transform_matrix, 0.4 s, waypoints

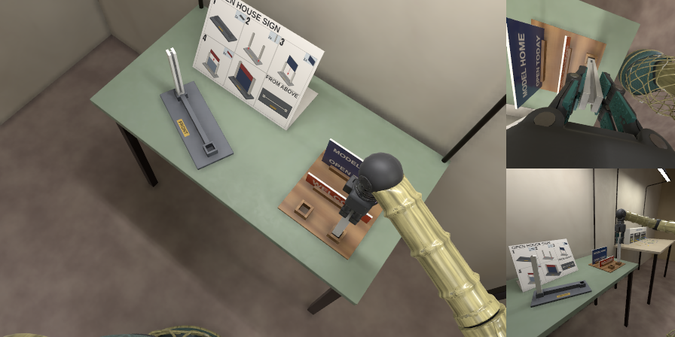R 522 -490 224, 0 0 -100, -81 58 0, 23. Camera 162 -236 1237, 41 0 -91, 5 -100 2
matrix: -0.583 -0.812 -0.002 0.522 -0.812 0.583 0.005 -0.490 -0.003 0.004 -1.000 0.224; gripper: 0.023

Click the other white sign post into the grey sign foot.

matrix: -0.623 -0.782 -0.001 0.554 -0.782 0.623 0.008 -0.440 -0.005 0.005 -1.000 0.274; gripper: 0.000
